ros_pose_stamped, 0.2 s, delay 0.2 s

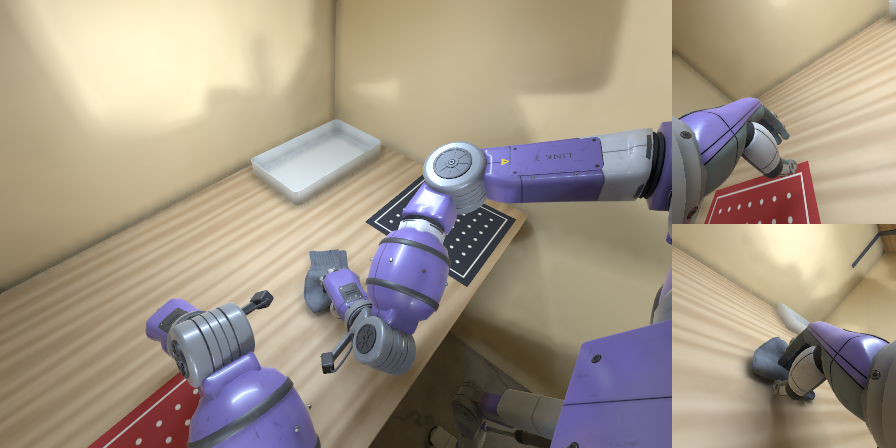R 451 73 22, 36 -19 -92, 81 -43 40, 25, tips 15 27 124, 21 66 125, 4 68 125, -12 64 122. L 551 312 85, 14 2 -99, -98 -16 -14, 35, tips 15 -21 124, 21 -72 126, 4 -71 125, -13 -73 121. Base. Camera 233 324 596, 44 -53 -72, -76 -66 2
right_pose: {position: {x: 0.4510, y: 0.0729, z: 0.0223}, orientation: {x: 0.838, y: 0.505, z: 0.106, w: 0.176}}
right_gripper: {position: 0.0247}
right_thumb: {thumb_x: 0.0149, thumb_y: 0.0272, thumb_z: 0.1237}
right_index: {index_x: 0.0207, index_y: 0.0662, index_z: 0.1253}
right_middle: {middle_x: 0.0037, middle_y: 0.0675, middle_z: 0.1253}
right_ring: {ring_x: -0.0125, ring_y: 0.0638, ring_z: 0.1223}
left_pose: {position: {x: 0.5513, y: 0.3121, z: 0.0850}, orientation: {x: -0.762, y: 0.644, z: -0.045, w: 0.054}}
left_gripper: {position: 0.0351}
left_thumb: {thumb_x: 0.0146, thumb_y: -0.0215, thumb_z: 0.1243}
left_index: {index_x: 0.0212, index_y: -0.0717, index_z: 0.1257}
left_middle: {middle_x: 0.0043, middle_y: -0.0714, middle_z: 0.1254}
left_ring: {ring_x: -0.0129, ring_y: -0.0726, ring_z: 0.1212}
base: {forward: 0.0000, left: 0.0000, turn_left: 0.000}

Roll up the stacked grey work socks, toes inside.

right_pose: {position: {x: 0.4506, y: 0.0727, z: 0.0171}, orientation: {x: 0.839, y: 0.504, z: 0.105, w: 0.176}}
right_gripper: {position: 0.0019}
right_thumb: {thumb_x: 0.0150, thumb_y: 0.0329, thumb_z: 0.1243}
right_index: {index_x: 0.0207, index_y: 0.0589, index_z: 0.1255}
right_middle: {middle_x: 0.0036, middle_y: 0.0597, middle_z: 0.1255}
right_ring: {ring_x: -0.0126, ring_y: 0.0555, ring_z: 0.1213}
left_pose: {position: {x: 0.5516, y: 0.3122, z: 0.0851}, orientation: {x: -0.762, y: 0.644, z: -0.045, w: 0.054}}
left_gripper: {position: 0.0349}
left_thumb: {thumb_x: 0.0147, thumb_y: -0.0214, thumb_z: 0.1243}
left_index: {index_x: 0.0211, index_y: -0.0713, index_z: 0.1257}
base: {forward: -0.0002, left: -0.0001, turn_left: 0.000}
